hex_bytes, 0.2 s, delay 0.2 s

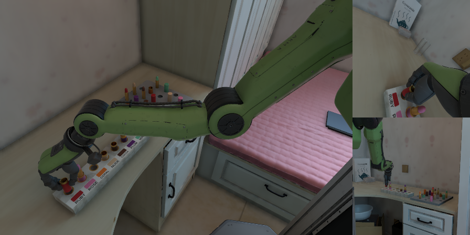R -254 528 315, 0 100 0, -97 0 -23, 12, tips 16 33 125, 24 61 126, 6 60 126, -10 43 55. Camera 601, 4 67 74, 100 -6 0

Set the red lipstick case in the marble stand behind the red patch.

7F78048227C177A750FFF800800800800800800800800800800800800
